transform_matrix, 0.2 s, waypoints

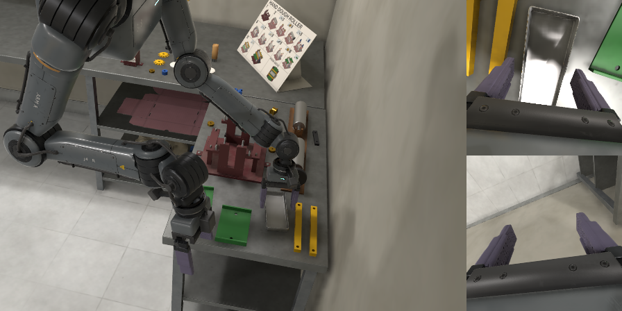R 284 -321 283, 17 -4 -98, 21 98 0, 94. L 469 122 38, 3 -21 -98, -99 -14 0, 88. Base. Camera 374 -974 1084, -5 78 -62, 98 14 10
right matrix: -0.963 0.208 0.170 0.284 0.205 0.978 -0.036 -0.321 -0.174 0.000 -0.985 0.283; gripper: 0.094
left matrix: 0.137 -0.990 0.029 0.469 -0.967 -0.140 -0.211 0.122 0.213 0.001 -0.977 0.038; gripper: 0.088
base: 0.000 0.000 0.000

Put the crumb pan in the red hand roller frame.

right matrix: -0.967 0.199 0.162 0.284 0.196 0.980 -0.034 -0.321 -0.165 -0.001 -0.986 0.283
left matrix: 0.130 -0.991 0.025 0.469 -0.970 -0.132 -0.203 0.122 0.205 0.002 -0.979 0.020
